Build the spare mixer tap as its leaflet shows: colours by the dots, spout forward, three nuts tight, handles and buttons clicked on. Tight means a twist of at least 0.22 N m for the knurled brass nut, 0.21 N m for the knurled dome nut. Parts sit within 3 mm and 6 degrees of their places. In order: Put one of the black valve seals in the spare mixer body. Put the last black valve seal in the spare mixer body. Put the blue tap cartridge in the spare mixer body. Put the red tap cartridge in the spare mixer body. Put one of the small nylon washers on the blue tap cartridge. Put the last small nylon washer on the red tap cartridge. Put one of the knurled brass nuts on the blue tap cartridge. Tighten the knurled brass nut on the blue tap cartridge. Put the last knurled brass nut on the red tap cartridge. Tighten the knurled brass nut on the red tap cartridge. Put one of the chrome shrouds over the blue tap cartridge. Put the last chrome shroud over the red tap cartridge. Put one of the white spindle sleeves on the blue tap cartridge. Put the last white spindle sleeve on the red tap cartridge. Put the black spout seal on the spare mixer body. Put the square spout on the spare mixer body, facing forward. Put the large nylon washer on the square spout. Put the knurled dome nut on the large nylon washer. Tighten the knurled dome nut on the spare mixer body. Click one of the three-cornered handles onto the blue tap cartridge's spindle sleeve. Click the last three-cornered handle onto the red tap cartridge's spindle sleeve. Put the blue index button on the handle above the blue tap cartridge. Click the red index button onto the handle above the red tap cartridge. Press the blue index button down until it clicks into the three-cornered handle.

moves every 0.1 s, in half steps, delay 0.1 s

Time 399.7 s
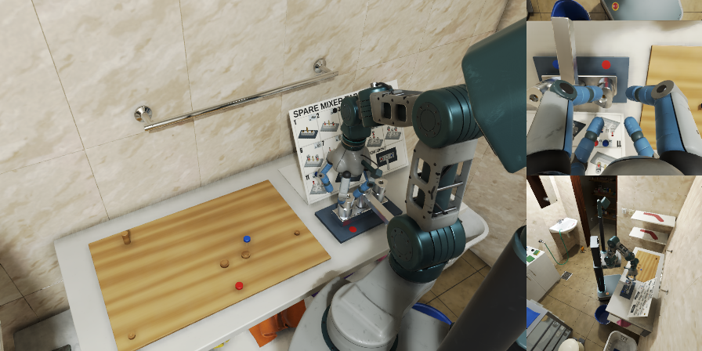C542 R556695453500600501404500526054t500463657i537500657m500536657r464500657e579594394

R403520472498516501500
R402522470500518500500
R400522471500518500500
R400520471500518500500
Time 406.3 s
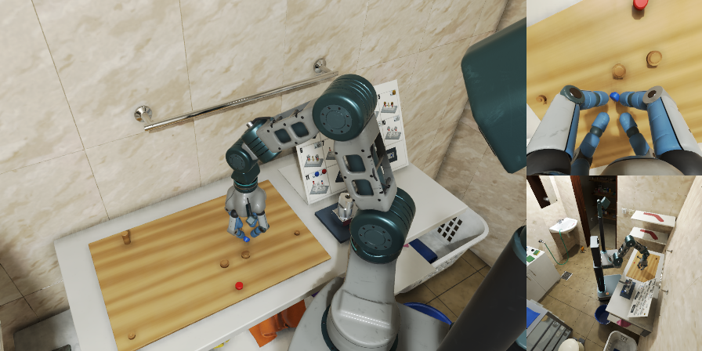C542 R492715435500600500420500560031t500475657i524500657m500525658r476500657e538601409

R500508500
R498516501
R497520502
R500520503500498500500
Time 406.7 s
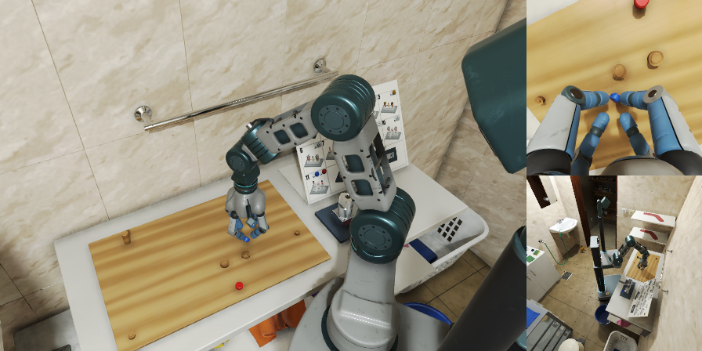C542 R492716435500600500420500560030t500476658i524500657m500525658r476500658e537601410

R501528502
R500538500
R499532498e490520507
R500520500e494512505
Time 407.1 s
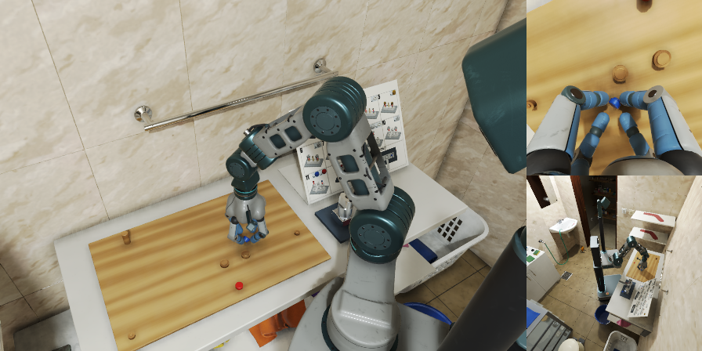C542 R491722435500600500419501559030t500476658i524500657m500525658r476500658e534604412

Re497502502
hold
hold
hold
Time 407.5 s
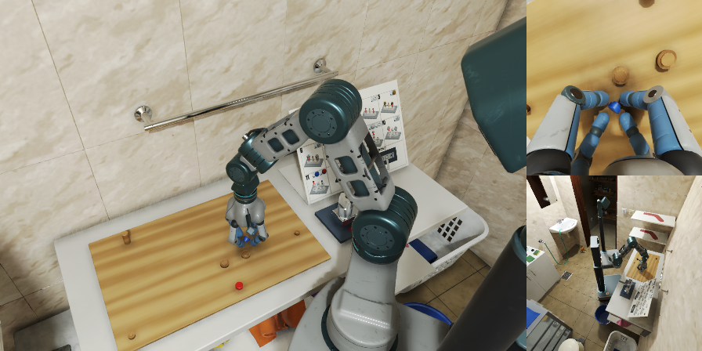C542 R492725435501600500419501559030t500476658i524500657m500525657r476500657e533605412

Rt500506500i495500500m500495500r505500500
hold
Rt500506500i495500500m500495500r505500500
Rt500506500i495500500m500495500r505500500
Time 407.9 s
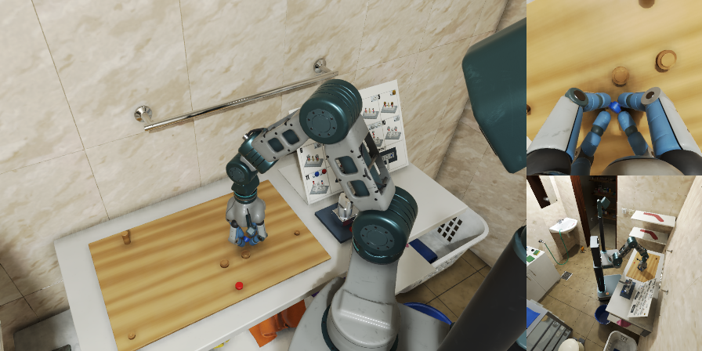C542 R492725435501600500419501559021t500480658i521500657m500521657r479500658e533605412

Rt500506500i495500500m500495500r505500500
Rt500501500i497500500m500499500r505500500
R498504501t500500499i500500499r505500500
R498502501m500500499r505500500
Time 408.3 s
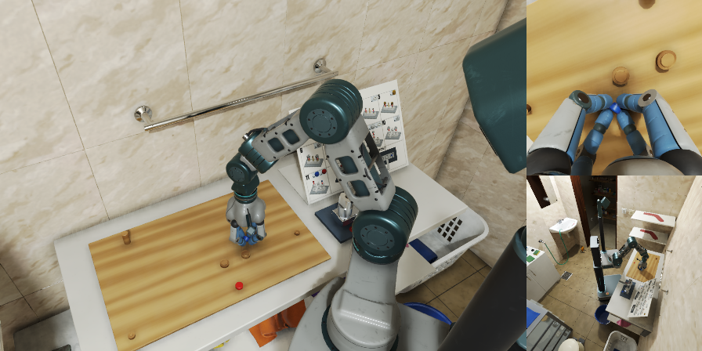C542 R492724435501600500419501559017t500483659i518500658m500519658r485500658e533605412

R498496501t500506498i494500498m500494498r504500498
R499486498t500509497i488500496m500489496r507500496
R500476500i489500496m500490496
R500472500r506500496
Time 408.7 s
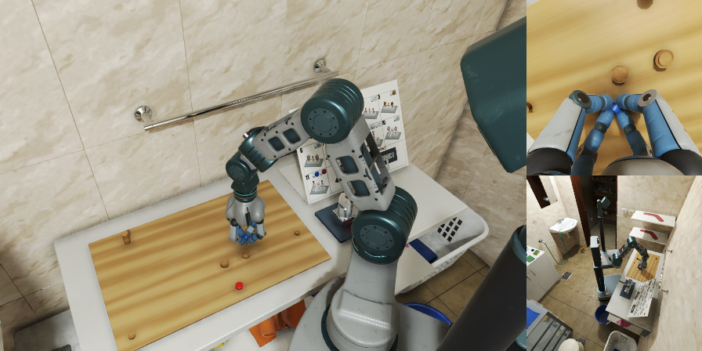C542 R491723435500600500419500559015t500484658i517500658m500518658r487500657e534605412

R500472500
R500472500
R500472500
R500478500
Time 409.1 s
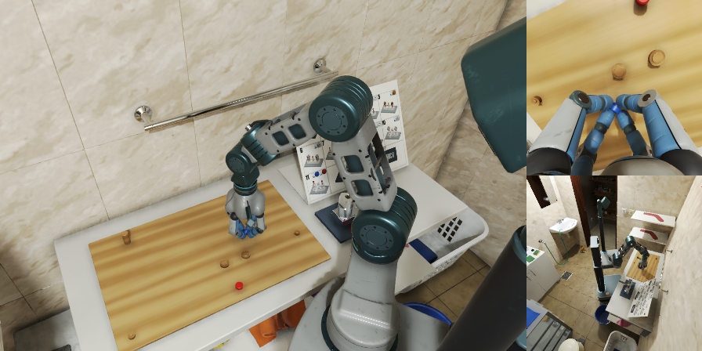C542 R491716435500600500419500559015t500484658i517500658m500518658r487500656e537602410

hold
Rm501490495r504500498
hold
hold
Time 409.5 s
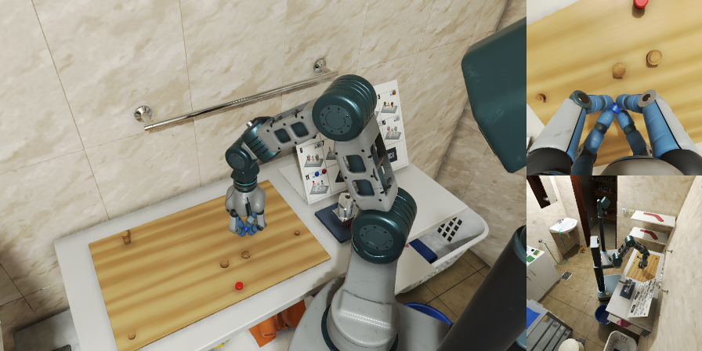C542 R491714435500600500419500559015t500484658i517500658m500518658r487500656e538601409

R510484503
R520468507
R545464517500498500500
R568470525500494500500m501490495
